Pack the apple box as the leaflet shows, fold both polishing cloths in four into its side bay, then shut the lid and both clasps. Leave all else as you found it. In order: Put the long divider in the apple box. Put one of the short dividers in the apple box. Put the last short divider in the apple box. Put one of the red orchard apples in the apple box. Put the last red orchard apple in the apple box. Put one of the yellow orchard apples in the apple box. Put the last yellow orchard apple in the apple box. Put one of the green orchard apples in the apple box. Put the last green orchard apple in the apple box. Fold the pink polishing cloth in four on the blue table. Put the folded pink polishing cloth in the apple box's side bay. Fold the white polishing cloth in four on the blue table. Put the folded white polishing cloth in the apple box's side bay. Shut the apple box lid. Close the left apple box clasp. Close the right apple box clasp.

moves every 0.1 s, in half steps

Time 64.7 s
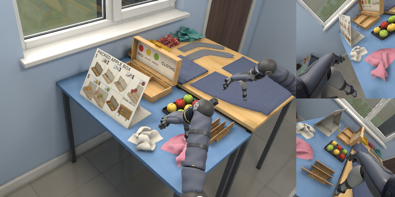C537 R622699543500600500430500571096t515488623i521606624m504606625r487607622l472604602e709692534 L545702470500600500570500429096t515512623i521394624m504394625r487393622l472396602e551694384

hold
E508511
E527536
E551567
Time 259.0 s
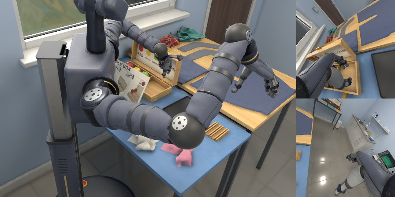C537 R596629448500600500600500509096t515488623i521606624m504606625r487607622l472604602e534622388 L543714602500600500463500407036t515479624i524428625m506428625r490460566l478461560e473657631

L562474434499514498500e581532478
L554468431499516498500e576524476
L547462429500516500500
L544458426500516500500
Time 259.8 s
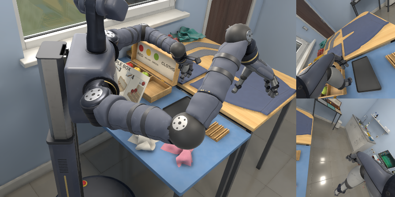C537 R596629448500600500600500509096t515488623i521606624m504606625r487607622l472604602e534622388 L565698571500600500442500418036t515479624i524428625m506428625r490460566l478461560e508659618

L538452426498518501500e562432464
L533452425497518499500e557428462
L529450424499518498500e549424458
L525448424500518500500e543418453
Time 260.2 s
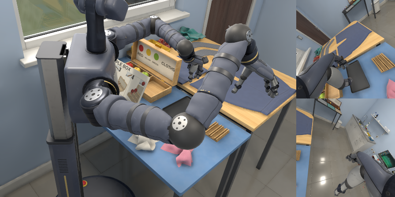C537 R596629448500600500600500509096t515488623i521606624m504606625r487607622l472604602e534622388 L572687555500600500432500427036t515479624i524428625m506428625r490460566l478461560e520643609

L524448422500520500500e536410450
L522448423500520500500e530422447
L523446425500520500500e530448445
L522452429498518501500e527468450
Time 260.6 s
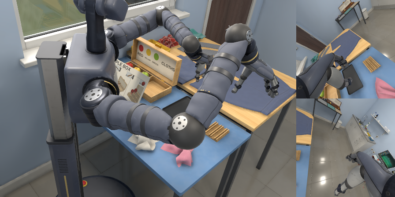C537 R596629448500600500600500509096t515488623i521606624m504606625r487607622l472604602e534622388 L577676538500600501422500438036t515479624i524428625m506428625r490460566l478461560e528627597

L514470455
L506490485499504498500
hold
hold
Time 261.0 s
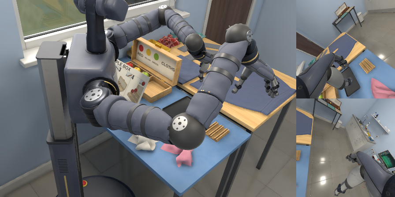C537 R596629448500600500600500509096t515488623i521606624m504606625r487607622l472604602e534622388 L579672532500600500419500442036t515479624i524428625m506428625r490460566l478461560e530625593

L498500501
hold
hold
hold
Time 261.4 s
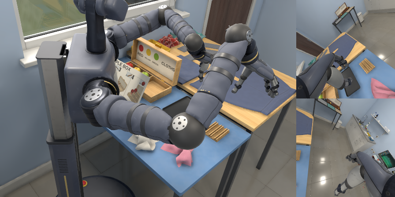C537 R596629448500600500600500509096t515488623i521606624m504606625r487607622l472604602e534622388 L579672532500600500419500442036t515479624i524428625m506428625r490460566l478461560e530625593

hold
hold
B500500503
L499500498 B500500509
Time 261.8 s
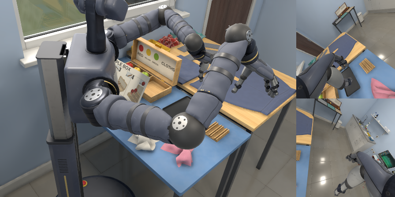C537 R596629449500600500600500509096t515488623i521606624m504606625r487607622l472604602e534622388 L579672532500600500419500441036t515479624i524428625m506428625r490460566l478461560e530625593

B499500516
B499500522
L499500504 B499500528
R499500504 B499500534
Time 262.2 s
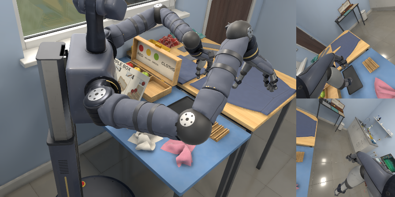C537 R598629456500600500599500514096t515488623i521606624m504606625r487607622l472604602e540622394 L577672538500600500422500438036t515479624i524428625m506428625r490460566l478461560e523625598

L499500502 B498500540
B498500545
B498500551
R498498502 B498500556
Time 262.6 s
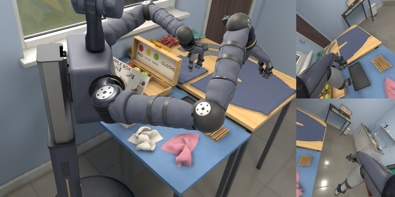C537 R601629478500600500596500528096t515488623i521606624m504606625r487607622l472604602e552622406 L568672556500600500432500427036t515479624i524428625m506428625r490460566l478461560e507625607

B497500561
B497500565
L498498502 B497500569
B497500572
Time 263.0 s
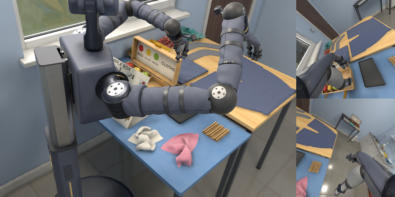C537 R600629507500600500589500546096t515488623i521606624m504606625r487607622l472604602e565622428 L552672578500600500447500415036t515479624i524428625m506428625r490460566l478461560e483625615

B497500575
B497500578
B497500581
L498500500 B497500583
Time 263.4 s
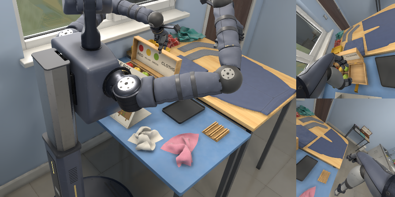C537 R591629541500600500576500565096t515488623i521606624m504606625r487607622l472604602e576622456 L528672599500600500468500405036t515479624i524428625m506428625r490460566l478461560e452625619

R498498501 B496500585
B496500586
B496500587
B497500587
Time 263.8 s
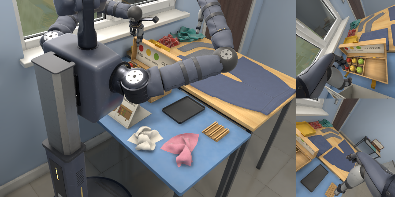C537 R575629571500600500559500580096t515488623i521606624m504606625r487607622l472604602e579622489 L501672613500600500490500400036t515479624i524428625m506428625r490460566l478461560e418625615

B496500586
B496500585
B496500584
B497500582
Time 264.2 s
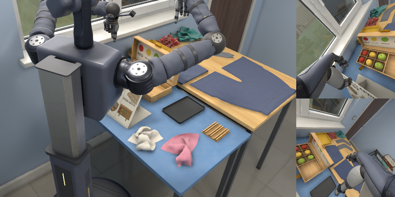C537 R546629603500600500534500594096t515488623i521606624m504606625r487607622l472604602e574622521 L463672622500600500519500402036t515479624i524428625m506428625r490460566l478461560e386625603

B497500580
B497500577
B497500574
B497500570
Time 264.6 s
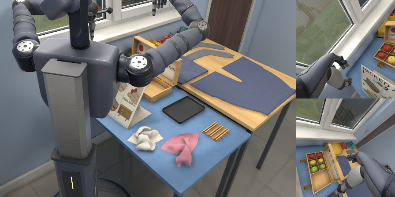C537 R520629620500600500514500599096t515488623i521606624m504606625r487607622l472604602e563622549 L434672622500600500538500408036t515479624i524428625m506428625r490460566l478461560e361625585

R501500497 B497500566
B497500561
R502500499 L502500499 B497500557
B498500552
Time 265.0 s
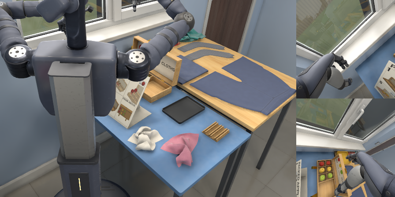C537 R490629632500600500493500600096t515488623i521606624m504606625r487607622l472604602e549622569 L406672615500600500557500418036t515479624i524428625m506428625r490460566l478461560e344625567

B498500546
R502500499 B498500540
R504500499 B498500535
L502498500 B499500529
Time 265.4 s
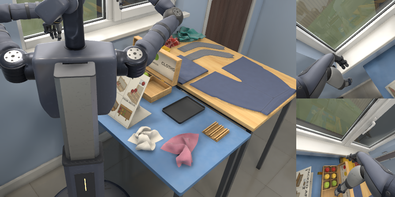C537 R471629635500600500480500598096t515488623i521606624m504606625r487607622l472604602e538622580 L390672609500600500567500426036t515479624i524428625m506428625r490460566l478461560e335625553

B499500523
L502500502 B499500516
R504500499 L504500501 B499500510
hold
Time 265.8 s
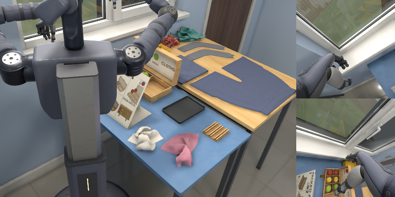C537 R463629636500600500475500597096t515488623i521606624m504606625r487607622l472604602e533622585 L384672605500600500571500430036t515479624i524428625m506428625r490460566l478461560e332625546

B493500501
R500500500 B481500499
L501498496500500500500 B467500500
B455500501
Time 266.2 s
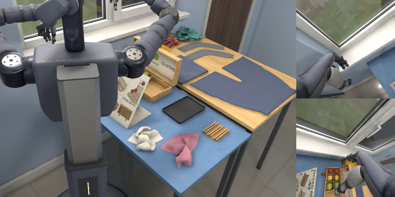C537 R466630631500600499475501597096t515488623i521606624m504606625r487607622l472604602e536622577 L386673600500600500571500429036t515479624i524428625m506428625r490460566l478461560e334625540

B446500501
B441500500
B438500500
B439500499
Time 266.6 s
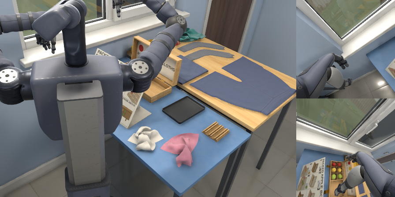C537 R471629607500600500475500597096t515488623i521606624m504606625r487607622l472604602e542622553 L392672577500600500571500429036t515479624i524428625m506428625r490460566l478461560e340625516

B443500499
B450500499
B460500499
B473500499
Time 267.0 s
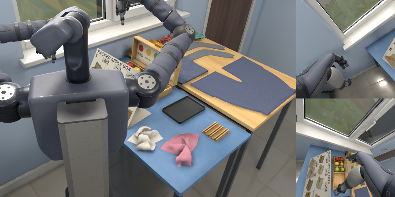C537 R478628582500600500476500597096t515488623i521606624m504606625r487607622l472604602e548622532 L398672552500600501571501429036t515479624i524428625m506428625r490460566l478461560e346625495

B486500500
B496500497
B500500490
B500500479
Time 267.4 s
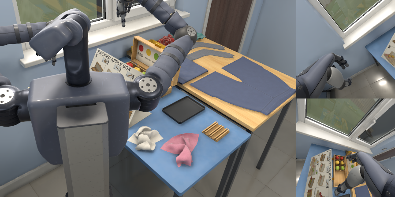C537 R480629580500600500476500597096t515488623i521606624m504606625r487607622l472604602e549622528 L400673551500600500570500429036t515479624i524428625m506428625r490460566l478461560e347625492

R506498497 B499500470
B498500462
B497500455
L502500501 B497500448
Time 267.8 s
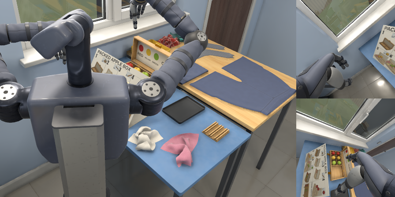C537 R497629576500600500487500599096t515488623i521606624m504606625r487607622l472604602e560622517 L414672555500600500562500422036t515479624i524428625m506428625r490460566l478461560e355625503

B497500441
R502500499 B496500435
B495500430
L503498497 B495500426
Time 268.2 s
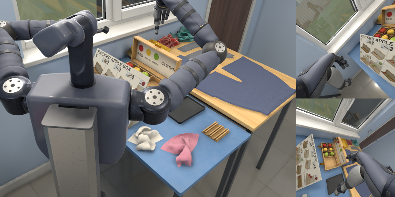C537 R524629565500600500506500600096t515488623i521606624m504606625r487607622l472604602e575622494 L439672560500600500546500411036t515479624i524428625m506428625r490460566l478461560e371625520

B496500422
B495500419
B495500418
B495500417
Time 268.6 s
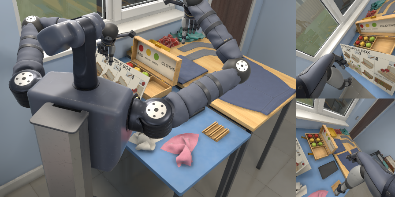C537 R555629543500600500530500596096t515488623i521606624m504606625r487607622l472604602e587622463 L471672559500600500523500403036t515479624i524428625m506428625r490460566l478461560e396625536

L500498497 B495500417
B495500418
B495500421
B495500425
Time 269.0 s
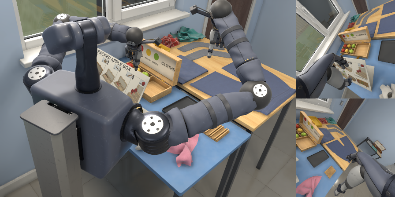C537 R580629514500600500552500585096t515488623i521606624m504606625r487607622l472604602e592622428 L503672550500600500499500400036t515479624i524428625m506428625r490460566l478461560e424625546

B496500429
B496500434
B496500440
B496500447
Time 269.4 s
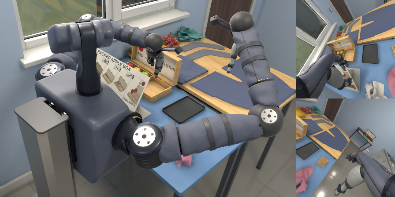C537 R595629486500600500568500573096t515488623i521606624m504606625r487607622l472604602e589622400 L526672537500600500479500402036t515479624i524428625m506428625r490460566l478461560e449625549

L497500501 B497500454
B498500462
R499500504 B498500470
R499500504 B499500479
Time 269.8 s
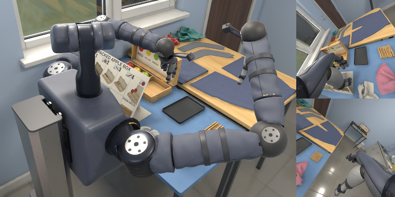C537 R601629469500600500576500565096t515488623i521606624m504606625r487607622l472604602e585622384 L539672527500600500468500405036t515479624i524428625m506428625r490460566l478461560e463625548

R497500503 L497500503 B499500488
hold
hold
hold
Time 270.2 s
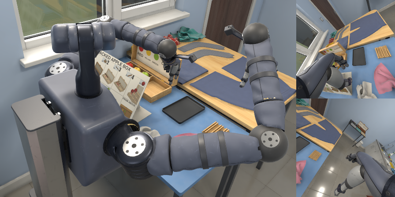C537 R602629466500600500578500563096t515488623i521606624m504606625r487607622l472604602e584622381 L541672526500600500466500406036t515479624i524428625m506428625r490460566l478461560e466625548

hold
R502500501
hold
hold
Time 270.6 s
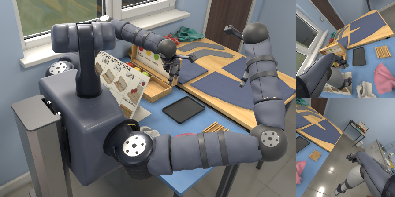C537 R602629466500600500578500563096t515488623i521606624m504606625r487607622l472604602e584622381 L541672526500600500466500406036t515479624i524428625m506428625r490460566l478461560e465625548

hold
R500506500e500506500 L500506500e500506500
R500520500e500520500 L500520500e500520500
R500536500e500536500 L500536500e500536500
